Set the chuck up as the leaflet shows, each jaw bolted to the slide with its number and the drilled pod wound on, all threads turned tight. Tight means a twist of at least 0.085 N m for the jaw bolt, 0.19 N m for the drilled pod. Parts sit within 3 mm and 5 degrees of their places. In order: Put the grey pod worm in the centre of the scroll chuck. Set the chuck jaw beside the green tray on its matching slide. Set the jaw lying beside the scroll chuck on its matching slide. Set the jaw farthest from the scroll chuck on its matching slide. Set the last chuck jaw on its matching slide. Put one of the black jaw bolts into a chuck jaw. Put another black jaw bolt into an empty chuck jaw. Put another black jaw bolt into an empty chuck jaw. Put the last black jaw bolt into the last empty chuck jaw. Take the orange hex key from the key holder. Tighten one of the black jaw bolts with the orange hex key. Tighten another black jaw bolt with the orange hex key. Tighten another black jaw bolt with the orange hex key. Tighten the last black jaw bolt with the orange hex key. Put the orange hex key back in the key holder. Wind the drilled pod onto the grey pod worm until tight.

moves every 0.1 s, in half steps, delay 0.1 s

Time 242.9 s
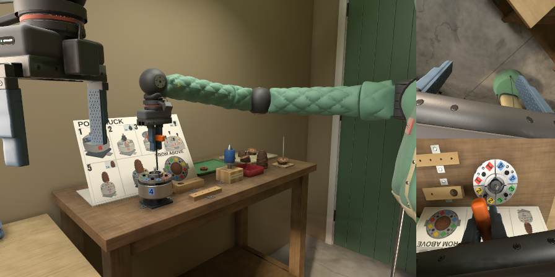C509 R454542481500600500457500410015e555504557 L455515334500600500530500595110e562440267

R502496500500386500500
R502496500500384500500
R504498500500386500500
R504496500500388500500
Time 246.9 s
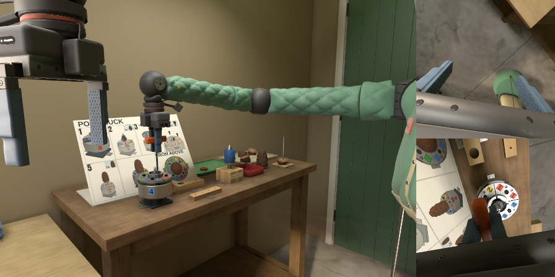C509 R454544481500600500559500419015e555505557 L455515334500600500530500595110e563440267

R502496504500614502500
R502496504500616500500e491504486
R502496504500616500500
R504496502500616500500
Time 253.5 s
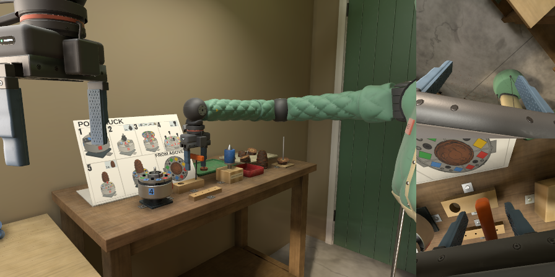C509 R485566511499600500574500568076e585516588 L455514334500600500530500595110e562440267

R504490500
R504454500
R506414506500498500500
R529396526500494500500
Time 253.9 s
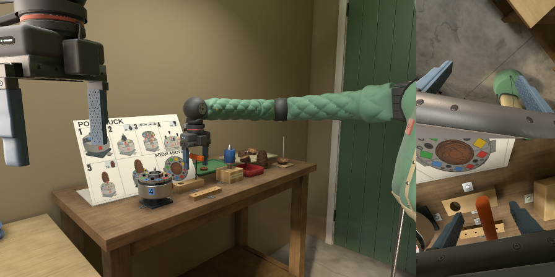C509 R485564510500600500574500568080e585515588 L455515334500600500530500595110e562440267

R559406551500488500500
R584434575500482500500
R595458589500478500500e593486557
R601478595500478498500e605492558
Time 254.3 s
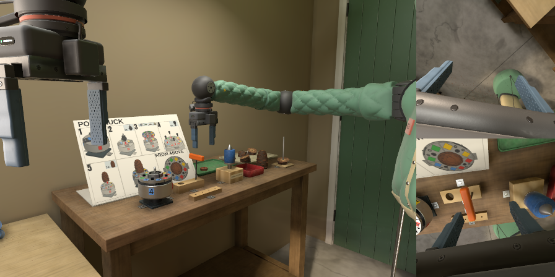C509 R495545519499600500568500573080e595508596 L455514334500600500530500595110e562440267

R601488591500478498500e607494552
R601498591500478498500
R601496595500476500500
R601502593500478500500
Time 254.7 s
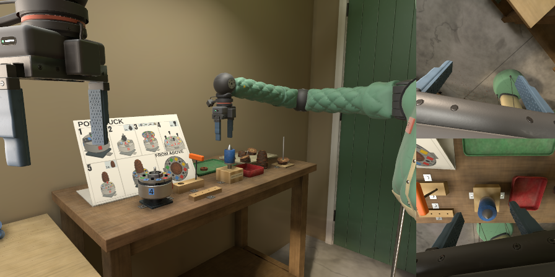C509 R515543538499600500555500583080e620506608 L455515334500600500530500595110e562440267

R605510594500478498500
R601516591500478498500
R601520593500476500500
R599530593500478500500
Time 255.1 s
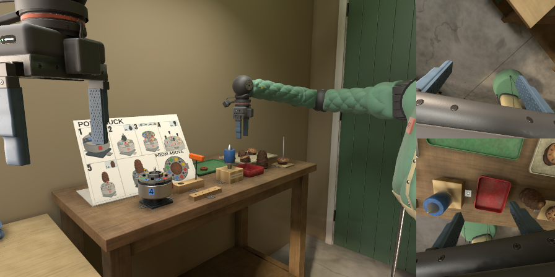C509 R536545557500600500541500591080e648507615 L455514334500600500530500595110e562440267

R595538587500478500500
R580546574500482498500
R565550556502486498500
R538544532502492500500
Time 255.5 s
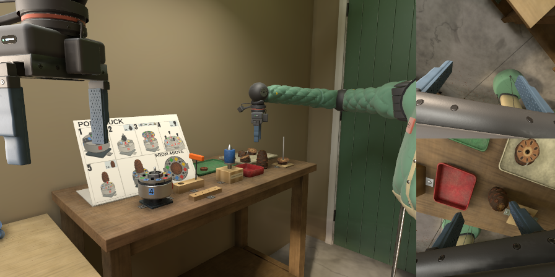C509 R556554576500600500525500597080e678507616 L456514335500600500530500596110e562440267

R519534515500496500500
R506520504
hold
hold
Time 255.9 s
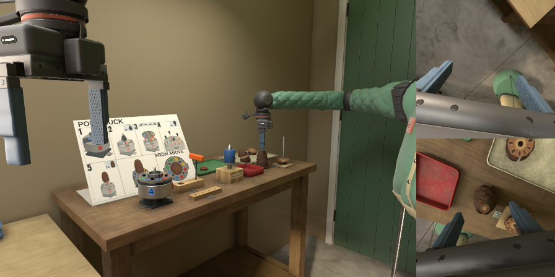C509 R560560579500600500522500597080e682507615 L455514335500600500530500596110e562440268

hold
hold
hold
hold
R500498496
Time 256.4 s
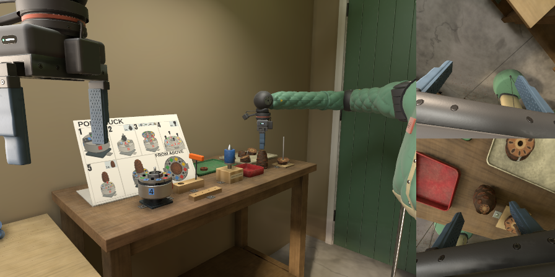C509 R560560579500600500523500597080e682507615 L455514335500600500530500595110e562440267

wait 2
R502496500
hold
R502504500
R504520498
